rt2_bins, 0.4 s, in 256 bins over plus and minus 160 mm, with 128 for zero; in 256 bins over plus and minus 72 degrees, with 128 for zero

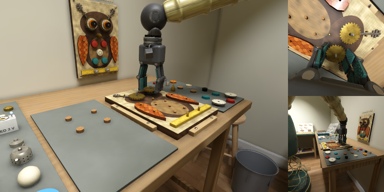R 708 -218 835, 0 0 -100, 94 34 0, 53. Camera 288 202 1008, 69 -64 -34, -67 -74 3

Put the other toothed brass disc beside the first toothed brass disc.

0 128 129 121 128 128 128 156
